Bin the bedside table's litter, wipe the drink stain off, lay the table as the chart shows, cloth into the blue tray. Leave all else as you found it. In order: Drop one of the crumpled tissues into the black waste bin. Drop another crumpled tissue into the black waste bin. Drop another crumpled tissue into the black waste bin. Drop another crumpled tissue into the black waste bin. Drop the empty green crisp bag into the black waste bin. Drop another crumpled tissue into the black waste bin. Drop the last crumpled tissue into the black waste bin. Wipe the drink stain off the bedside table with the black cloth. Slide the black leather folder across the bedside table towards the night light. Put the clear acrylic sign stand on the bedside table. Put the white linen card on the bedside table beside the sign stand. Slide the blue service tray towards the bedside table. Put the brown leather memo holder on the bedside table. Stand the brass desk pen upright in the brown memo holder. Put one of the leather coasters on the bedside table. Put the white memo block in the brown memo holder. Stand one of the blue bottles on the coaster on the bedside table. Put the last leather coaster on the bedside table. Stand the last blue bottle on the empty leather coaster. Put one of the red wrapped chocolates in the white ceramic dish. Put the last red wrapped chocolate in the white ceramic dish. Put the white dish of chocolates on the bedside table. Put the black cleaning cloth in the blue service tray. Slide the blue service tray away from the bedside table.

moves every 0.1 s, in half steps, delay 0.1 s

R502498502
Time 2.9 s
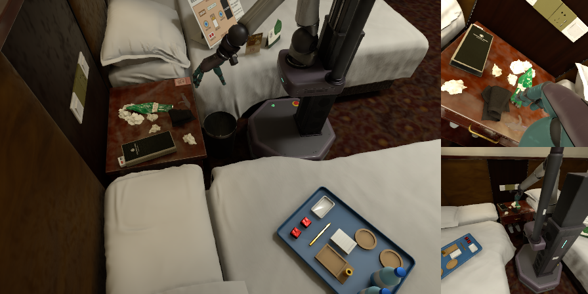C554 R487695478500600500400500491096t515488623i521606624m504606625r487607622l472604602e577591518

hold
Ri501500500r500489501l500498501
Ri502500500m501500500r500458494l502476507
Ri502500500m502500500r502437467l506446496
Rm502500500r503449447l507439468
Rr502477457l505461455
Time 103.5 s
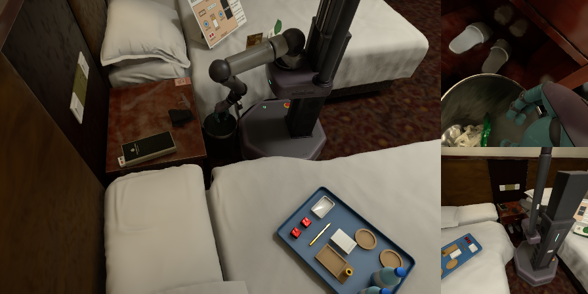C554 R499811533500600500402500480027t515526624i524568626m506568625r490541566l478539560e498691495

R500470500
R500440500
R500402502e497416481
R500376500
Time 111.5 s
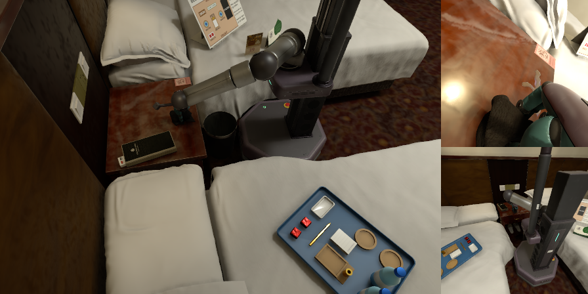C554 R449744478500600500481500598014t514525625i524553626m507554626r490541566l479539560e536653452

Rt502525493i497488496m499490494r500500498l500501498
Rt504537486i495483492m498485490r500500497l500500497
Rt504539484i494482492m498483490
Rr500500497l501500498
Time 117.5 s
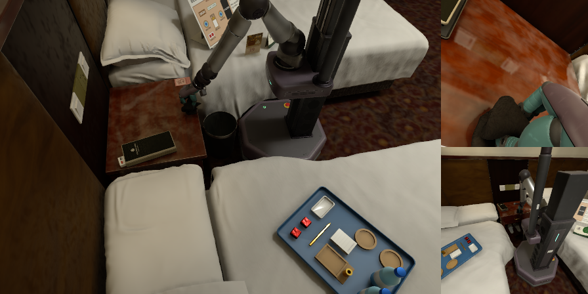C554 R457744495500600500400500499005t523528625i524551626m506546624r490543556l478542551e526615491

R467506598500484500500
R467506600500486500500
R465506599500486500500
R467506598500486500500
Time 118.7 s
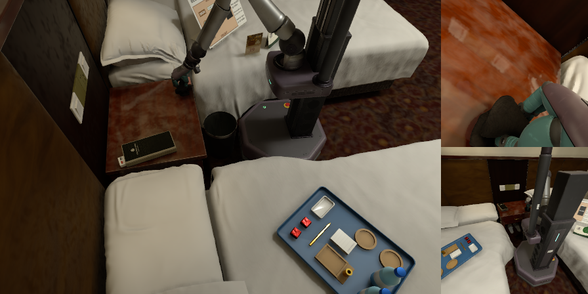C554 R445744527500600500402500480005t524528625i524551626m506546624r490543556l478542551e516616539

R509504461
R515504432
R519504410
R521502402
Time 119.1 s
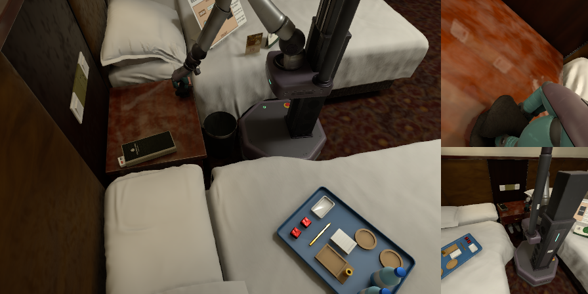C554 R446744523500600500402500480005t523528625i524551626m506546624r490543556l478542551e516616533

R520502404
R519502420
R516502440t496539484
R509502463t495528490i498491496m499498496r500499502l500499501
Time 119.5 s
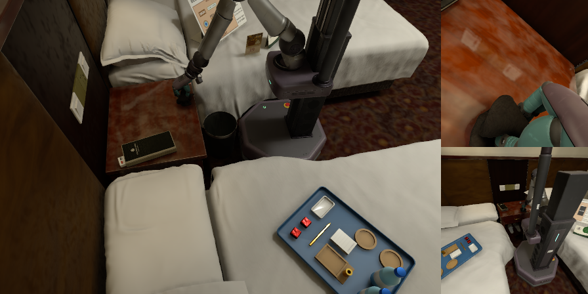C554 R449744508500600500402500480005t523528625i524551626m506546624r490543556l478542551e517615517

Rt492504498i501511500m501519501r500498506l501499503
Rt492487500i502525500m500531502r500497507l501498507
Rt492483500i499526499m500525501r500499507l500499505
Rt495482499i498523497m500520499
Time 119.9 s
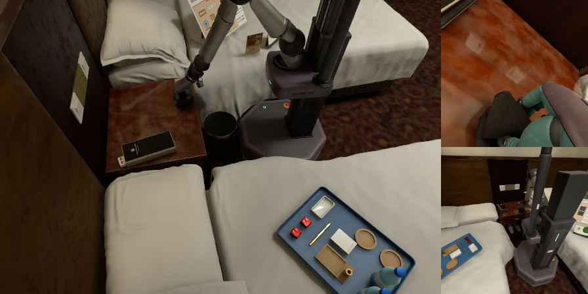C554 R450744503500600500402500480019t519528624i525561626m506563625r490540561l479540554e518615512

Rt496488498i497515497m500512499r500500502l500500502
Rt497492498m500507499r500500502
Rt499496499i500499501m500500501
Rt501502501m500500501l501500501
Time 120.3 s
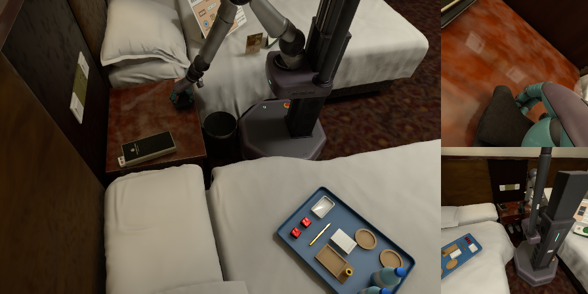C554 R450744503500600500402500480060t513510623i523585623m506583624r490540565l478539558e517615512

Rt503517500i501491502m500494500r500500498l501500500
Rt503530497i500486500m500489498r500500497l500500497
Rt504535492i499483498m500485496l500500497
Rt502522494i499487498m500488497r500500497
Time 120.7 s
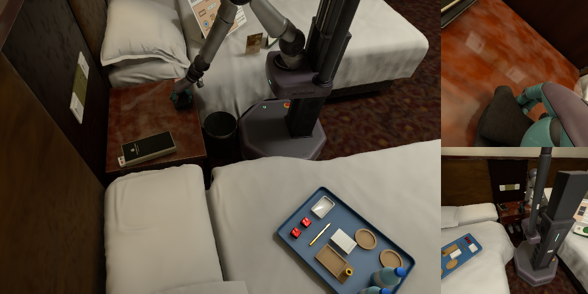C554 R450744503500600500402500480039t515523623i523577625m506577624r490540564l479540558e517615512

Rt500506499m500493500r500500497l501501498
Rt499496502i500497500m500498501l501501498
Rt499495503i500499501m500500502r500500497l500501498
Rt499495502m500500501l500500498
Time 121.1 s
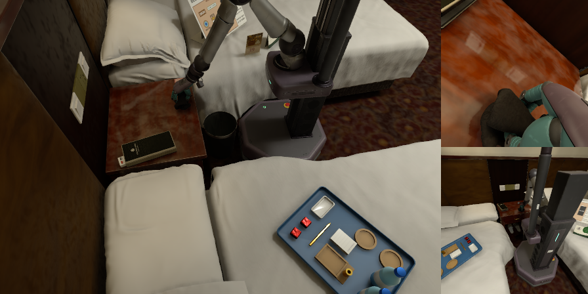C554 R450744503500600500402500480013t516538620i523567624m506567623r490540561l479540555e517615512

Rt500496502m500500501r500501498l500500498
Rt500497501i501499500l500500499
Rt500497501i501500500r499501500l500500501
R502500500r499501502l500500502
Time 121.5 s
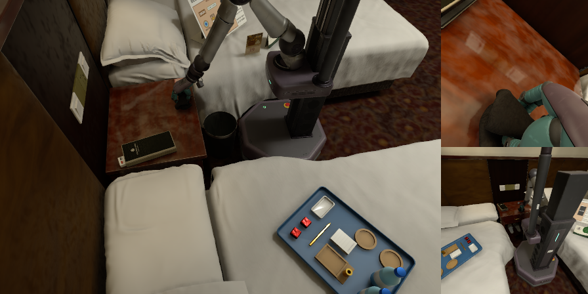C554 R450744503500600500402500480019t516532623i523566625m506567624r491541559l479541553e517615512

Rt500498501m500500501r500500503l500499503
Rr500500503
Rt500498500r500499503l501499502
Rt500499500l501500502
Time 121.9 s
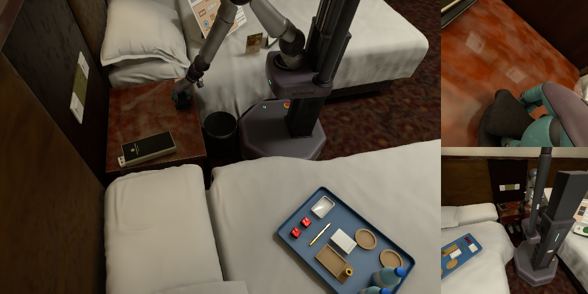C554 R450744503500600500402500480021t515530624i524566625m506567625r490541561l478540555e517615512

Rr500500502
hold
R502490500t500496502i500503502m500504501r500500501l500500501
R502470500t499481503i500515503m500518502r500500501l500500501
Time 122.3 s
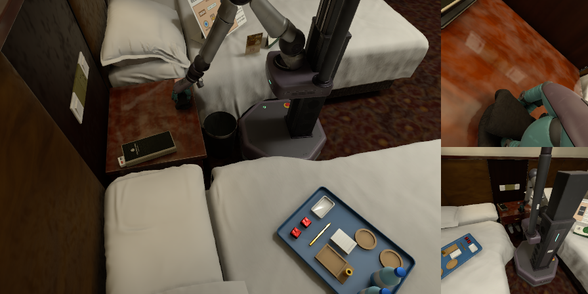C554 R450744503500600500402500480022t515530624i524566625m506567625r490541564l479540557e518615512

R500452500t500465500i500529501m500531501r500500502l500500502
R500438502t501466498i500531498m500533499
R500434502t501476496m500522498
R502432502i500511498
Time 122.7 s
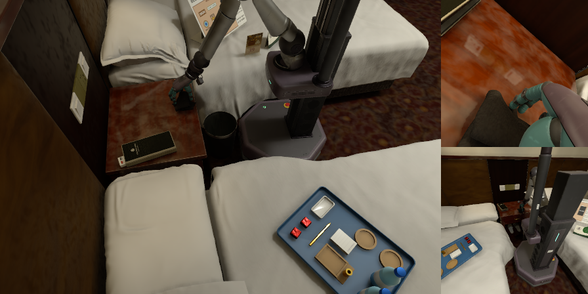C554 R450738503500600500402500480081t515499626i524594627m506596627r490541566l479540559e521611515

R498434487i500505499
R492438466500498500500i500503499
R483454431500496500500
R472478401500492500500
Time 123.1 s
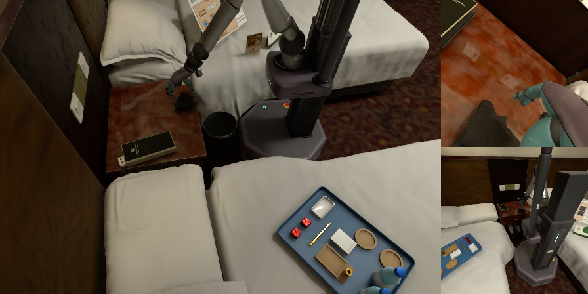C554 R450728501500600500402500480096t515488623i524605624m506606625r490541566l479540559e528605520

R467498376500490500500
R465510365500490500500
R464512361500490500500
R464512361500490500500
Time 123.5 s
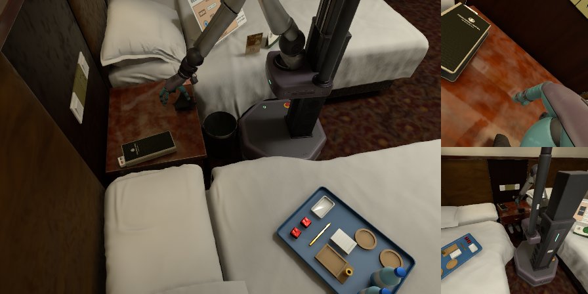C554 R444726483500600500403500475096t515488623i524603625m506606625r490541566l479540559e526608511

R463512363500488500500
R464512361500488502500e464554442
R464512361498488502500e463560446
R464512361498490502500e463566446
